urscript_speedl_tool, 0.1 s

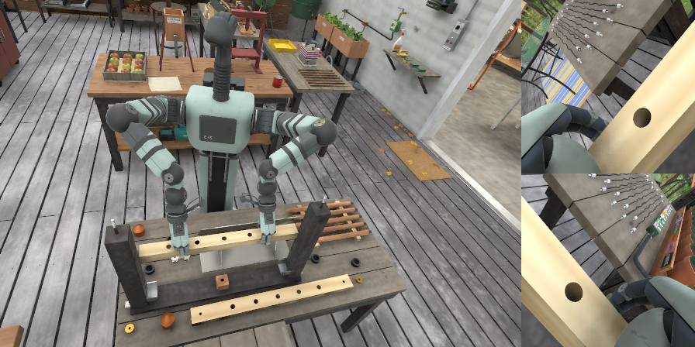R -139 885 532, -3 99 11, 26 12 -96, 41, tips 13 12 104, 20 65 105, 6 65 105, -8 36 47. L 136 886 606, -2 99 12, -26 -12 96, 41, tips 13 -11 104, 20 -65 105, 6 -65 105, -8 -36 47. Base. Camera 1814, 10 68 73, 99 -15 0

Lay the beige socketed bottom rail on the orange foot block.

speedl(in_tool([0.003, 0.107, 0.003, 0.00, 0.00, 0.00]), a=5) # right
rq_move(173) # right
set_thumb([0.000, 0.000, 0.000]) # right
set_index([0.000, 0.000, 0.000]) # right
set_middle([0.000, 0.000, 0.000]) # right
set_ring([0.000, 0.000, 0.000]) # right
speedl(in_tool([-0.002, -0.110, 0.010, 0.05, 0.05, -0.08]), a=5) # left
rq_move(173) # left
set_thumb([0.000, 0.000, 0.000]) # left
set_index([0.000, 0.000, 0.000]) # left
set_middle([0.000, 0.000, 0.000]) # left
set_ring([0.000, 0.000, 0.000]) # left
set_base([0.000, 0.000, 0.00])
